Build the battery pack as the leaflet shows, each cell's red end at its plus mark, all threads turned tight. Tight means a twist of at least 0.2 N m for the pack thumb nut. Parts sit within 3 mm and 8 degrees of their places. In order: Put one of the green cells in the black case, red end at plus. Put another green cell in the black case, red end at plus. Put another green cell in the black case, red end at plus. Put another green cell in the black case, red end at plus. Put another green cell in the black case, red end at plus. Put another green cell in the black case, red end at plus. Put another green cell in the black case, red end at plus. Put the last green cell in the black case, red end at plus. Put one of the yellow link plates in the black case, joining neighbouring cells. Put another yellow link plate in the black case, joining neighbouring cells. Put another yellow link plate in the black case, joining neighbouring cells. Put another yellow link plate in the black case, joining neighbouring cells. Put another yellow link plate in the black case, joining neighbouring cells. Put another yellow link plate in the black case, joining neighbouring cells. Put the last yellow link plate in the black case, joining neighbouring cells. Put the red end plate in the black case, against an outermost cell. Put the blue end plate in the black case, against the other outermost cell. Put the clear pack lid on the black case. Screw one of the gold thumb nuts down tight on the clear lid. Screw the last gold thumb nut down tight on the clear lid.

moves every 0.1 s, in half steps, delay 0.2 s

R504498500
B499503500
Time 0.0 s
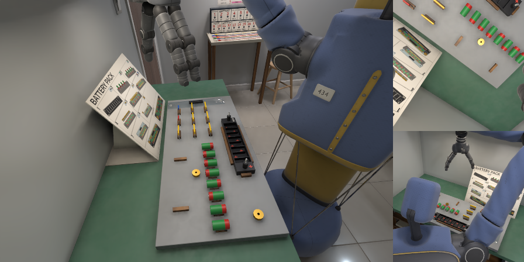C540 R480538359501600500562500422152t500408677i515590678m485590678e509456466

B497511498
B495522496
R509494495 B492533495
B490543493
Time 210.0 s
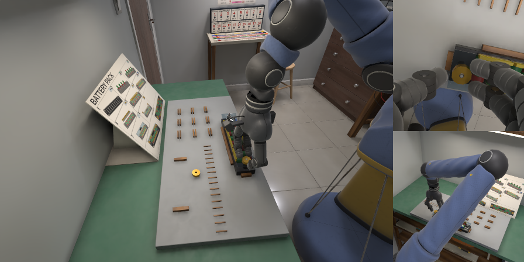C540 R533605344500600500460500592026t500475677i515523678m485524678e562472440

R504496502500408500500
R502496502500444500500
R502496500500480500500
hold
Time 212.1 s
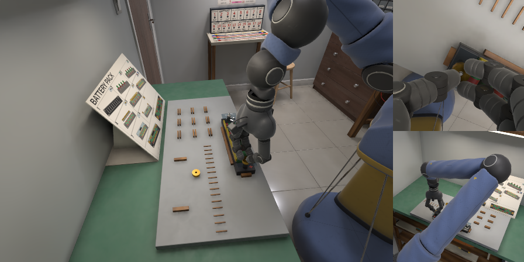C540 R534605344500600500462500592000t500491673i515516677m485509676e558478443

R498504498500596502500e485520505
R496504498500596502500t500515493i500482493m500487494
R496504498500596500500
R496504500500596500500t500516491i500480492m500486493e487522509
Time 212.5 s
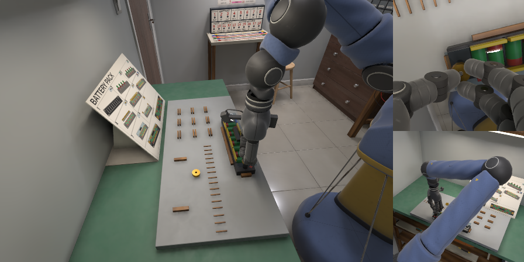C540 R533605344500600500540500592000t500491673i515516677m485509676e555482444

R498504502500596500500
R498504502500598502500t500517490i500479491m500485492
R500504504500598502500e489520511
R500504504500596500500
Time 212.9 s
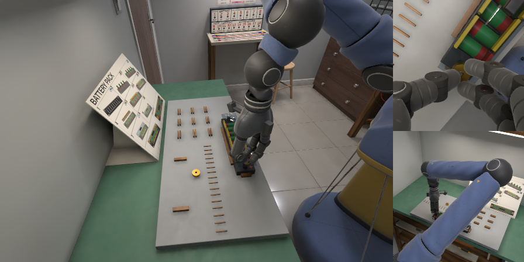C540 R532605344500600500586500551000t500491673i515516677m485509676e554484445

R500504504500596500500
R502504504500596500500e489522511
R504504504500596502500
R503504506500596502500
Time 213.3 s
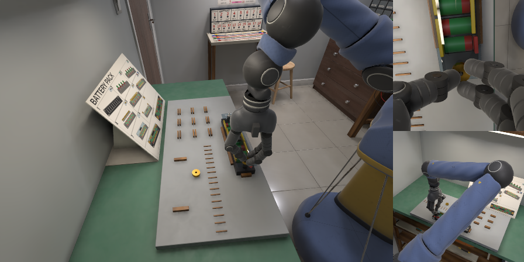C540 R532605344500600500598500482000t500491673i515516677m485509676e553486446

R506504505500598500500e491522513
R506504505498598500500
R506504505500596500500
R508504505500596500500e491518507
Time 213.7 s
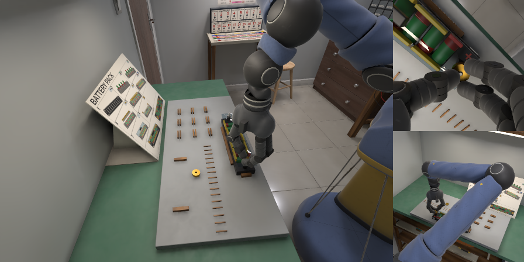C540 R532605345500600500562500422000t500490673i515516677m485509676e551489448

R508504503500596500500e489522509
R508504503500596500500e491518509
R510504501500596500500e491516505
R510504501500586500500e500500502
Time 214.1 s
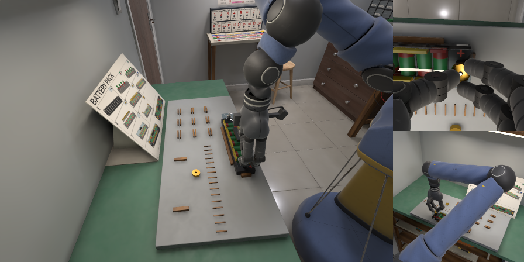C540 R532605345500600500488500401000t500490673i515516677m485509676e550492449

R508504501500566500500e510482497
R506504501500540500500e508488499
R506504501500518500500
hold
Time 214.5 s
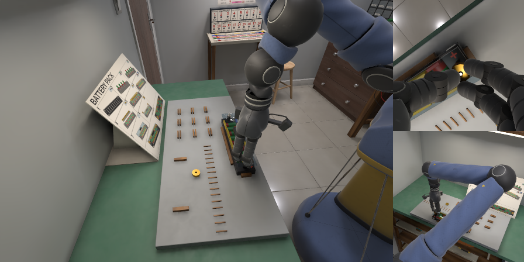C540 R533605345500600500438500422000t500491673i515515677m485510676e552489449

hold
Rt500517491
Rt500508496i500488495m500492496
R504502500t500493501i500502499m500506500
Rt500483504i500510501m500514502
Rt500480504i500512501m500516502
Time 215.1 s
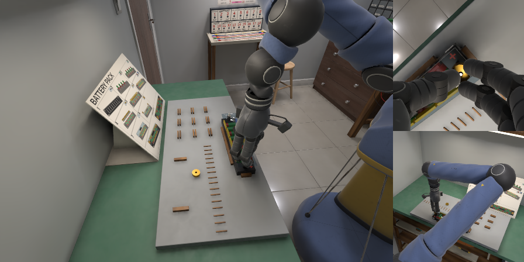C540 R533605345500600500435500424000t500491673i515515677m485511676e552489449

Rt500479505i500512502
Rt500492502i500505501m500505501
Rt500499500
Rt500503500i500499500
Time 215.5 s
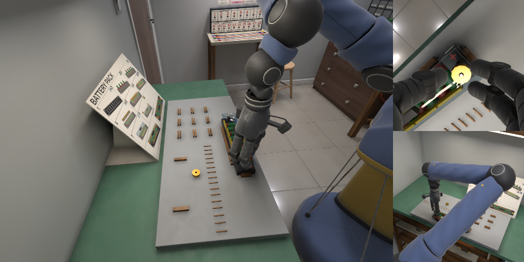C540 R533605346500600500434500425030t500473676i515525678m485525678e552489449

R504496498
R504494498
R502490500
R500486500500498500500
R498480500500492500500
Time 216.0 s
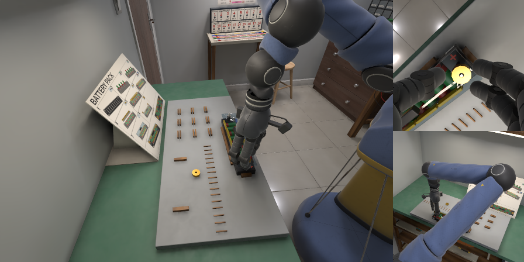C540 R533605346500600500434500425031t500472677i515526678m485526678e552489449

R490480499500480500500
R474490497500452500500
R460504494500428500500
R452510495502420500500e498488478
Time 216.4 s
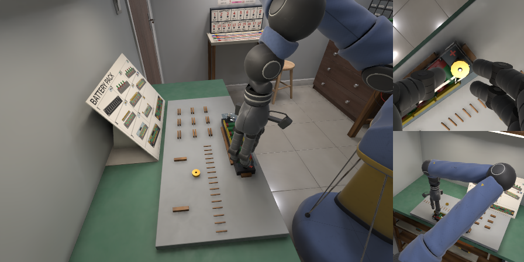C540 R532602346500600500440500420031t500473677i515526678m485526678e553488449

R450510495502416502500
R452508495500416502500
R452510497500416502500
R450510497500414502500
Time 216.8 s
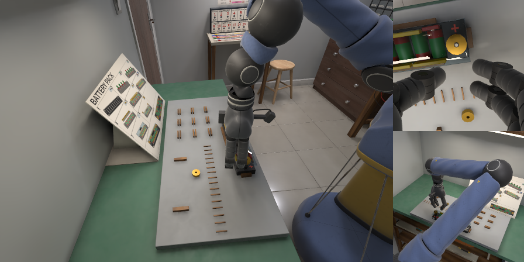C540 R522604345501600500493500400031t500473677i515526678m485526678e553485444

R450510495500412502500
R450510495500412502500e491498473
R450508495500410502500e489500471
R450510497500412502500
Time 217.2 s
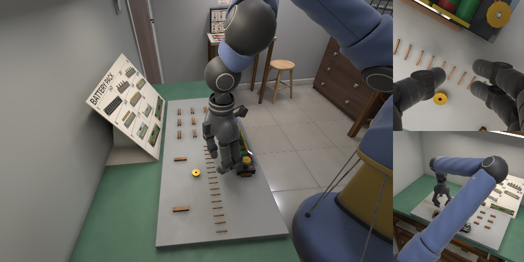C540 R511607344501600500554500416031t500473677i515526678m485526678e552482439

R450510495500412502500
R454508495502420502500e487504469
R464506496502436502500e477528490
R478504498500456502500e475538506
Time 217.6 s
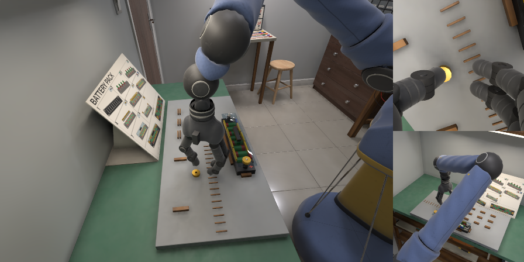C540 R498610343501600500597499475031t500473677i515526678m485526678e550481430

Re483526506
R500496500500496502500
hold
R502498498500500500500
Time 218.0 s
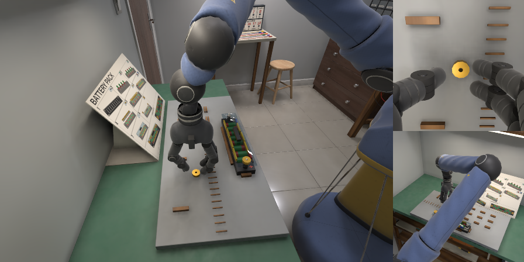C540 R493611343500600500600500501031t500473677i515526678m485526678e548485431

R502498498
hold
R502502500
R502514500
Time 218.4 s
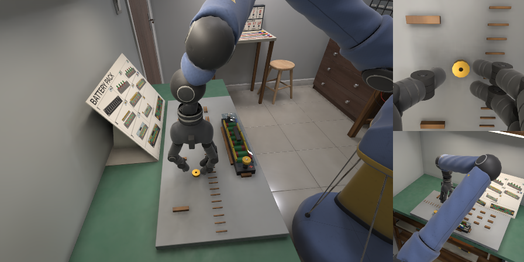C540 R493611342500600500600500501031t500473677i515526678m485526678e548485431

R502524500
R502526500
R504518500
R504508498
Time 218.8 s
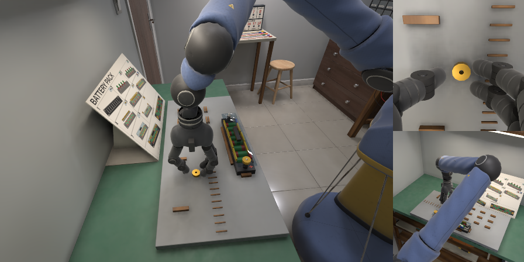C540 R493614343500600500600500501031t500473677i515526678m485526678e546487430

hold
hold
Rt500506500i500495500m500495500
R502500500
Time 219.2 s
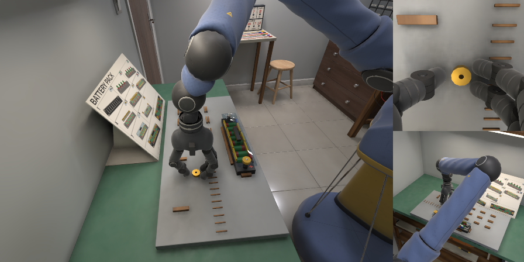C540 R493617343500600500600500501030t500473677i515526678m485526678e546488430

Ri500495500
Rt500506500i500495500m500494500
Rt500506500i500495500
Ri500495500m500494500
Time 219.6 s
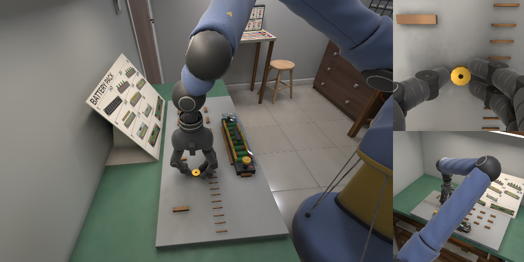C540 R493617342500600500600500501022t500478677i515521678m485524679e546488430

Rt500499499i500500499m500493499
Ri500501500m500492499
hold
Rm500493499
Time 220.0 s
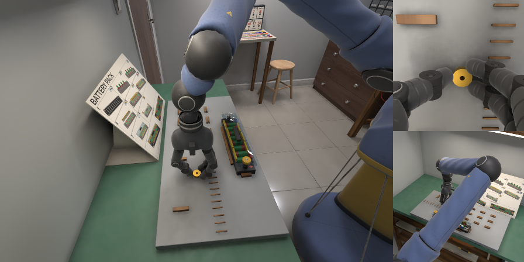C540 R493617342501600500600499502017t500481677i515518678m485523679e546488430

Rm500493499
hold
Ri500499499m500498499
Rt500503499i500497499m500496498
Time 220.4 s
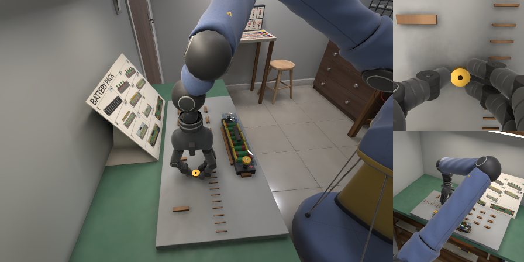C540 R493617343501600500600499502017t500479676i515519678m485519679e546488431

Rt500506498i500495498m500495498
hold
Rt500504499
hold
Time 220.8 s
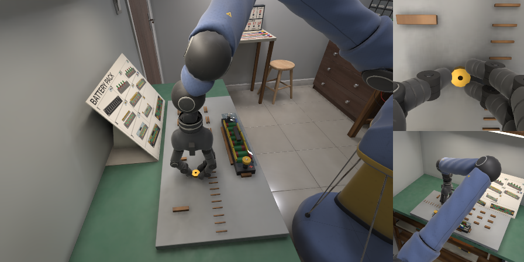C540 R493617343500600500600500501014t500481676i515517677m485518678e546488430

Rm500494499
hold
hold
R502496500
R502488500
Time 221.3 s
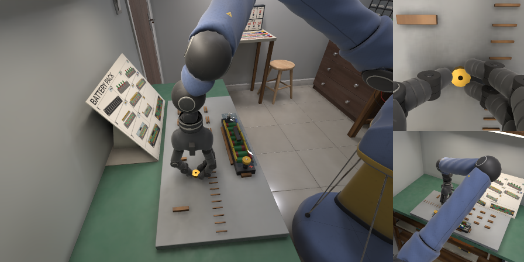C540 R493617343500600500600500501014t500481676i515517677m485518678e546488431

R507474507500490500500i500498500m500496499
R516462520500478500500t500503499i500499500m500497499
R531460547500452502500
R543466573502428500500m500496499e539480570
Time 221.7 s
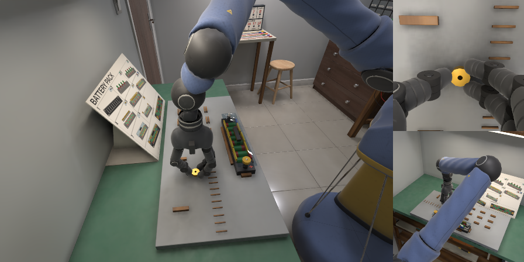C540 R494614344500600500600500507014t500480676i515516677m485518678e548485433

R550468585502416500500
R549470587502414500500t500504499i500498500
R551470588502412498500m500495498
R551468588502412498500t500505498e554490578
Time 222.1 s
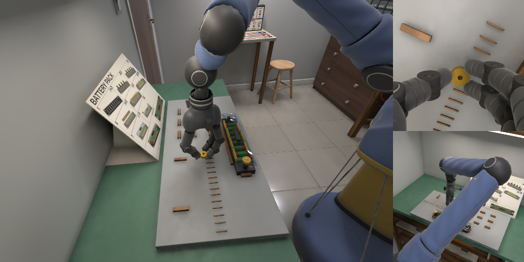C540 R503607359499600499583501556014t500480676i515516677m485518679e559481450

R552468586502412498500i500497499m500494498e556496580
R551470588504412498500t500506498e559498576
R550470585504414500500e561498573
R550470583502416498500
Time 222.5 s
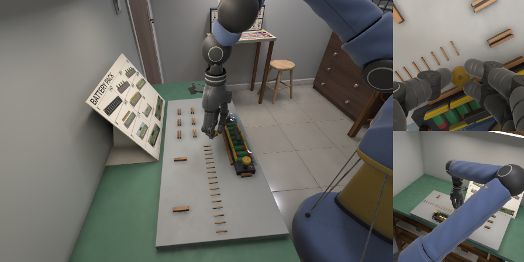C540 R512602375500600499538501592013t500481676i515516678m485517678e569479464

R548470581504418498500
R546470581504420498500
R541474570502432498500
R533478554502446498500e553494535
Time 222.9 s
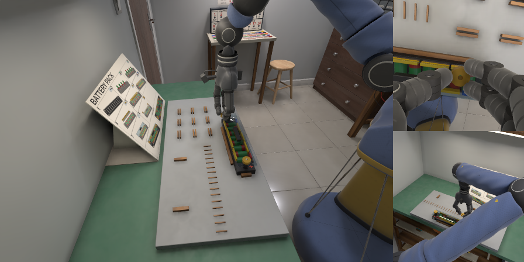C540 R522597394499600499476501597013t500481676i515516678m485517678e584479481

R521486532504466500500e537482508
R509492513504486500500e515484495
Rt500504499i500498499m500496499
Rt500503499
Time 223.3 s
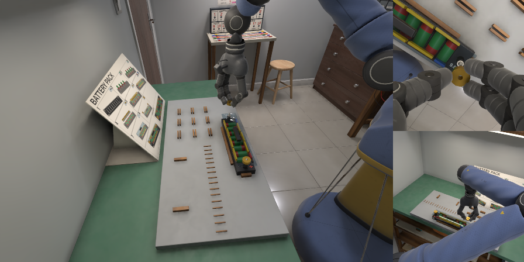C540 R529593406499600500439500579013t500481676i515516678m485517678e596477489

hold
R504506498500484500500
R504520498500462500500
R502534498500454500500
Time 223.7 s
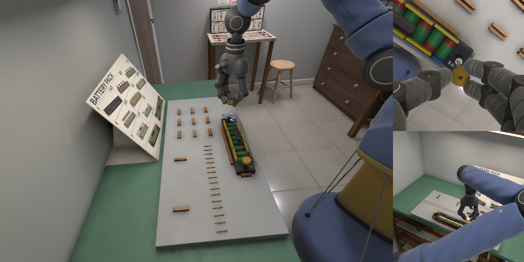C540 R529593406500600500439500579013t500480676i515516677m485518679e596477489

R502540500500458500500t500505498
R502534500500474500500i500497499m500495498
R504524498500490500500t500506498
R504510498t500505498
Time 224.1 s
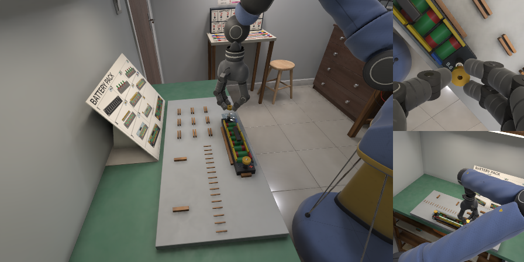C540 R529600406500600500418500558013t500480676i515516677m485518679e593479488

Rt500504499i500498500m500496499
hold
hold
R502506500i500498499m500496499
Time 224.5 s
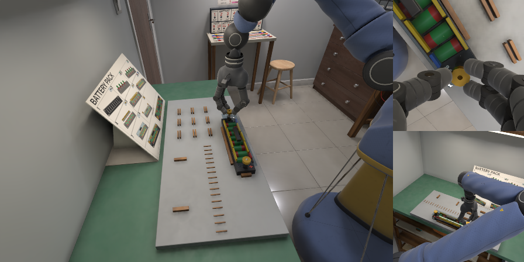C540 R529603406500600500416500554013t500481676i515516678m485517678e592480489

R502512500500506500500
R502508498500540500500
R500500498500576502500
R500498500500596502500t500505498
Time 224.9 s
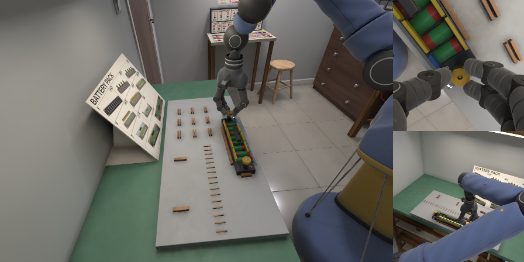C540 R529605406500600500419500558013t500480676i515515678m485518679e591481489

R500498500500600500500i500497499m500495498
R500498500500598500500t500506498
R500498500500598502500
R500498500500600502500
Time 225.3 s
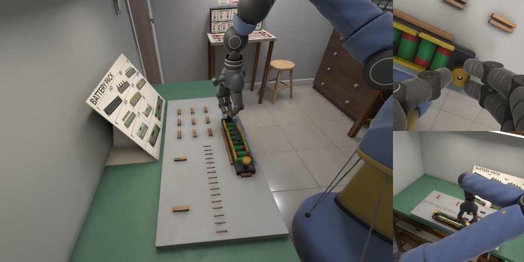C540 R529605406500600500466500594013t500481676i515516677m485518679e589484490

R500498502500600500500
R500498502500598500500
R502498502500598502500
R502498502500598502500
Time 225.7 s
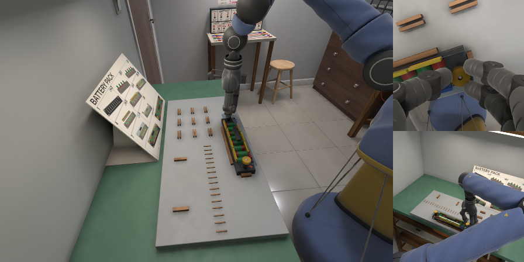C540 R528605406501600500547500588013t500481676i515515677m485517678e588489493

R502498502500598500500
R502498502500598500500
R504498502500596500500
R504498502500598500500
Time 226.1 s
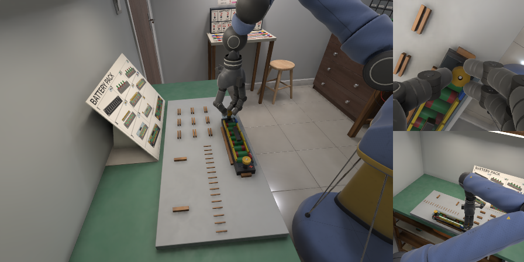C540 R528605406500600500591500542013t500481676i515515677m485518678e587491494

R504498502500598500500
R506498501500596500500
R506498501500596500500
R506498501500594500500
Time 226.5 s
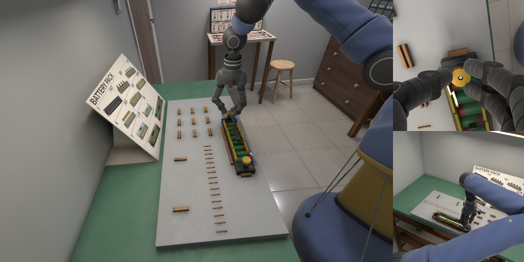C540 R528605407500600500593500463013t500481676i515516677m485518678e586495496

R506498501500594500500
R506498499500594500500e500506504
R504498498500590500500e511478493
R504498498500588500500
